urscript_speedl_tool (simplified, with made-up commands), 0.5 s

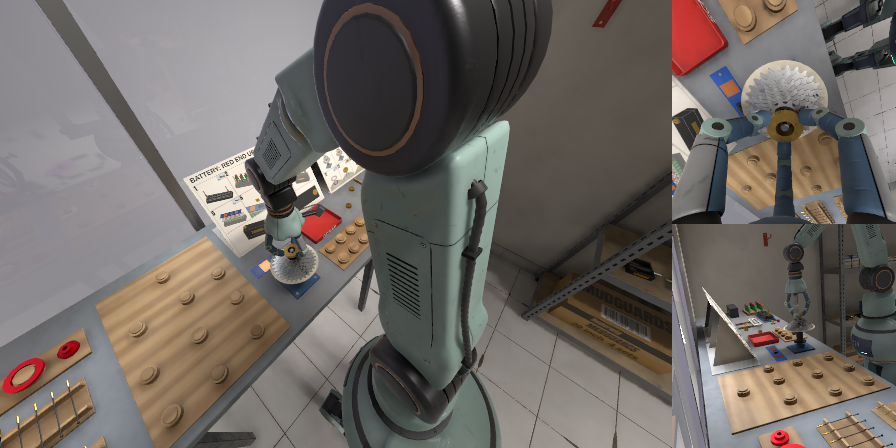R -121 514 370, 1 100 0, -16 0 -99, 36, tips 0 -25 146, 23 13 146, -23 14 146. Base. Camera 673, 0 74 67, 100 0 0

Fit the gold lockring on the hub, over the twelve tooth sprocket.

speedl(in_tool([-0.001, 0.000, 0.024, 0.00, 0.00, 0.00]), a=5)
rq_move(216)
set_thumb([0.000, 0.000, 0.000])
set_index([0.000, 0.000, 0.000])
set_middle([0.000, 0.000, 0.000])
set_base([0.000, 0.000, 0.000])
